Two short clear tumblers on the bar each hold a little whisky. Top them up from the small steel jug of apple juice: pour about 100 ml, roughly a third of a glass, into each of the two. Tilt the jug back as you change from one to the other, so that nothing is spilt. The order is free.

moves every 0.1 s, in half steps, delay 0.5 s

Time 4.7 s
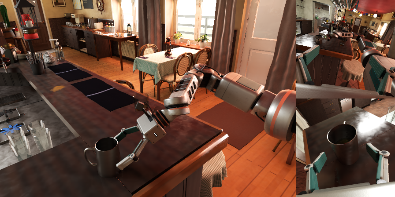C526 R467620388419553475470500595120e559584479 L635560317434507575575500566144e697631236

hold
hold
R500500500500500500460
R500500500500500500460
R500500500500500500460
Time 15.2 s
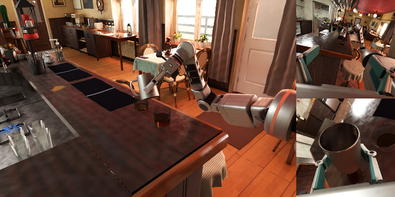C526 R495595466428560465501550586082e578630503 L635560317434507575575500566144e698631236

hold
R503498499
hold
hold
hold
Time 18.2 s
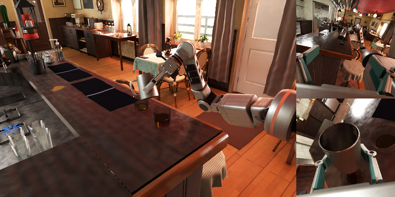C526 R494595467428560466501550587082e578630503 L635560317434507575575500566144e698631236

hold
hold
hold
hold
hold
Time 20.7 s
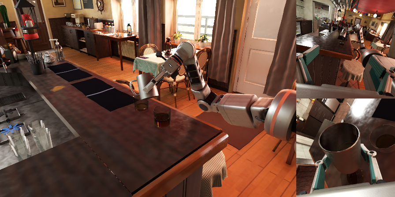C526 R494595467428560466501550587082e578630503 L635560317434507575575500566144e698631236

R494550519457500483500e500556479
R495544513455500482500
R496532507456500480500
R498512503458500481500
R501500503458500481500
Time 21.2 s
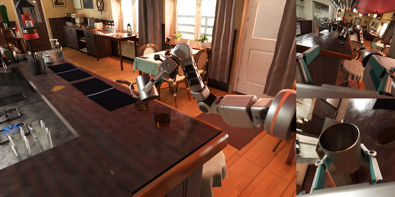C526 R494598468432559456505564577082e578633502 L635560317434507575575500566144e698631236

R501492503461500483500
R501490503467500486500
R499490502475500491500
R500492500482500495500
R500492500489500496500
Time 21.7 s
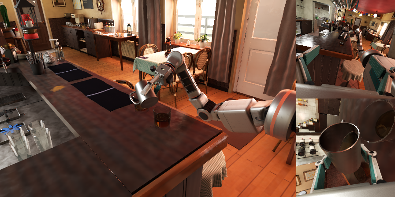C526 R493605470440550438515584553082e577642498 L635560317434507575575500566144e698631236

R501494503490500497500
R501492503491500495500
R501492503490500497500
R500492500490500497500
R500492500492500498500
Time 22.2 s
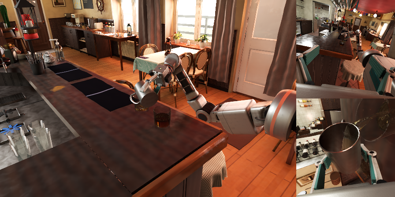C526 R493604470443541428522591534082e576644495 L635560317434507575575500566144e698631236

R499494502493500496500
R501494503493500496500
R501494503493500496500
R499492502492500498500
R499492502492500498500
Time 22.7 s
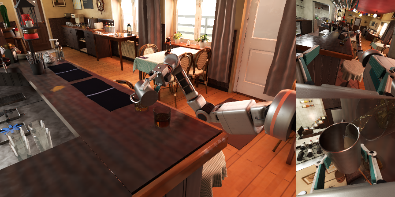C526 R493602471445537426525593528082e575644495 L635560317434507575575500566144e698631236

hold
R501500498502500501500
R502508497513500505500
R503516495525500509500
R503520495533500514500
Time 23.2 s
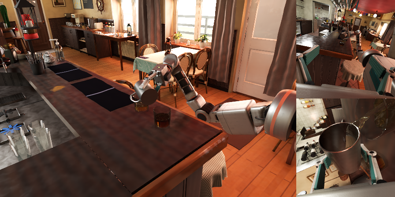C526 R493601471446535424527593523082e574644494 L635560317434507575575500566144e698631236

R503518495539500517500
R503514495542500519500
R504508497542500519500
R503502499543500517500
R502488497541500516500
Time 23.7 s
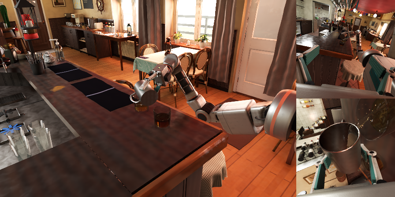C526 R493603471444538426525592530082e575644495 L635560317434507575575500566144e698631236

R504474493541500516500
R505460487540500518500
R509450484540500518500
R509454484539500517500
R508464486535500515500
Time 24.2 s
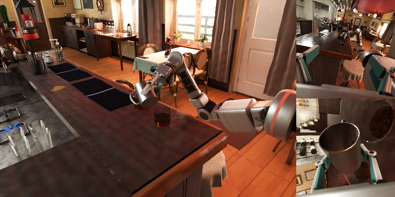C526 R493605470438551440513581556082e578643498 L635560317434507575575500566144e698631236

R505478491529500514500
R502486497524500511500
R500492500517500507500
R499496502511500504500
R499498502505500503500
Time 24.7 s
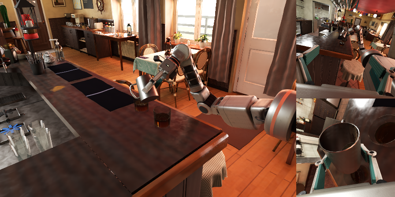C526 R494597467432559457505562578082e578634502 L635560317434507575575500566144e697631236

hold
hold
hold
hold
hold
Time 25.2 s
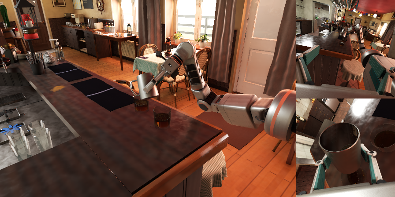C526 R494595467428560466501551586082e578630503 L635560317434507575575500566144e698631236

hold
hold
hold
hold
hold
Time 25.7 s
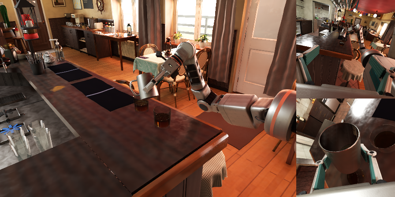C526 R494595467428560466501550586082e578630503 L635560317434507575575500566144e698631236

hold
hold
hold
hold
hold
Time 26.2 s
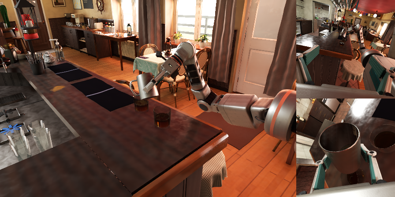C526 R494595467428560466501550586082e578630503 L635560317434507575575500566144e698631236

hold
hold
hold
hold
hold
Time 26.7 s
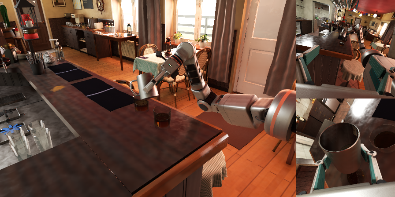C526 R494595467428560466501550586082e578630503 L635560317434507575575500566144e698631236

hold
hold
hold
hold
hold
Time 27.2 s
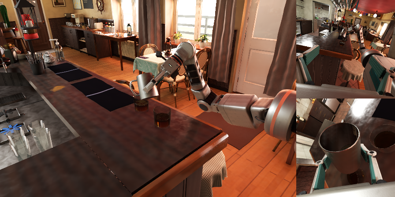C526 R494595467428560466501550586082e578630503 L635560317434507575575500566144e698631236

hold
hold
hold
hold
hold
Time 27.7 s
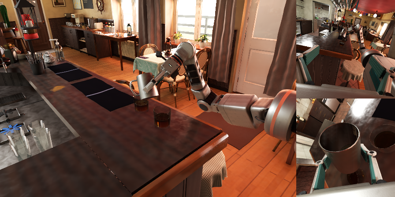C526 R494595467428560466501550586082e578630503 L635560317434507575575500566144e698631236

hold
hold
hold
hold
hold
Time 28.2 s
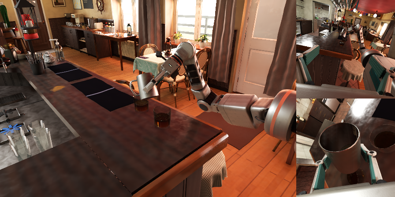C526 R494595467428560466501550586082e578630503 L635560317434507575575500566144e698631236

hold
hold
hold
hold
hold
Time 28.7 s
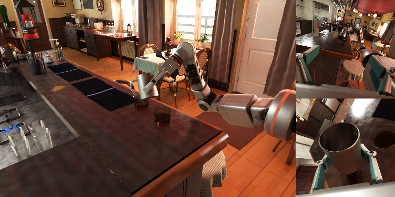C526 R494595467428560466501550586082e578630503 L635560317434507575575500566144e698631236

hold
hold
hold
hold
hold
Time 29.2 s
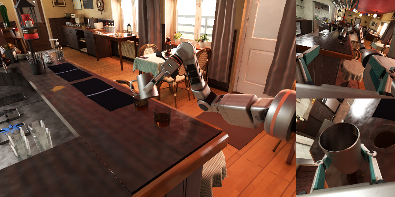C526 R494595467428560466501550586082e578630503 L635560317434507575575500566144e698631236

hold
hold
hold
hold
hold
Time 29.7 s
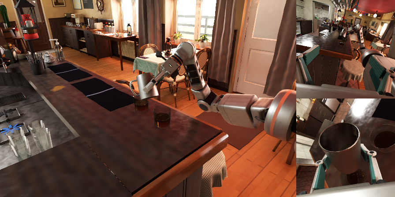C526 R494595467428560466501550586082e578630503 L635560317434507575575500566144e698631236

hold
hold
hold
hold
hold
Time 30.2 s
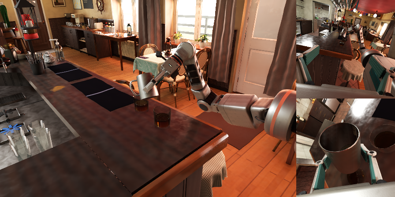C526 R494595467428560466501550586082e578630503 L635560317434507575575500566144e698631236

hold
hold
hold
hold
hold
